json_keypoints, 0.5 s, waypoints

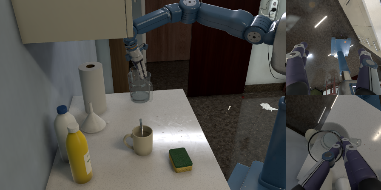R 353 -690 162, -28 6 -96, 30 95 -3, 0, tips 0 14 147, 12 24 158, -12 25 158. L 547 225 384, 0 0 -100, 0 -100 0, 126, tips 0 75 145, 12 -74 147, -12 -74 147. Camera 1310 17 707, -70 -51 -49, -57 82 -3
{"right": {"points": [387.0, -696.9, 277.0, 350.1, -699.4, 162.4, 356.1, -680.4, 161.8], "thumb": [0.0, 14.1, 147.1], "index": [11.5, 23.6, 157.6], "middle": [-11.5, 25.0, 157.8]}, "left": {"points": [547.6, 224.6, 504.2, 547.2, 151.6, 384.1, 547.2, 297.7, 384.2], "thumb": [0.0, 75.2, 145.4], "index": [11.5, -74.1, 146.5], "middle": [-11.5, -74.1, 146.5]}}

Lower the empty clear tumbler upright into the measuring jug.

{"right": {"points": [377.0, -707.7, 231.9, 344.2, -701.9, 116.2, 353.2, -684.1, 116.2], "thumb": [0.0, 59.0, 103.7], "index": [11.5, -28.2, 137.6], "middle": [-11.5, -28.5, 137.9]}, "left": {"points": [547.1, 225.1, 504.2, 546.9, 152.0, 384.2, 546.9, 298.1, 384.2]}}
